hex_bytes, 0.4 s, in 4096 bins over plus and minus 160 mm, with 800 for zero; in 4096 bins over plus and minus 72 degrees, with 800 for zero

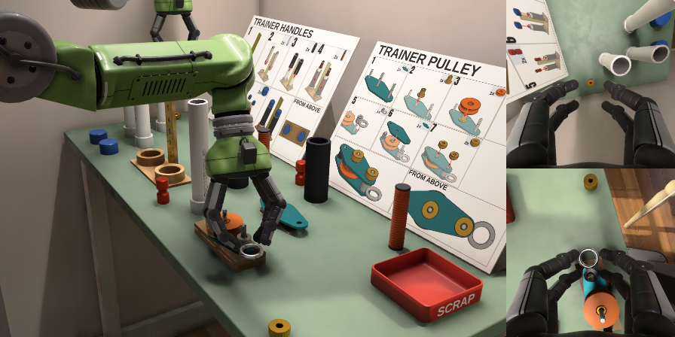R -9 405 697, 12 92 -37, -96 1 -28, 28, tips 18 -24 146, 18 21 146, -18 22 146, -18 -22 146. L -195 262 1387, 1 100 -4, -95 0 -31, 36, tips 18 26 147, 18 -26 147, -18 -26 147, -18 26 147. Base. Camera 455, 0 39 92, 100 0 0

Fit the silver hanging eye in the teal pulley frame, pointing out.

80B8047EC800800800B1C8008008008008008008008008008008037FC800800800800800800B6C800800800800800800800800800800800800800800800
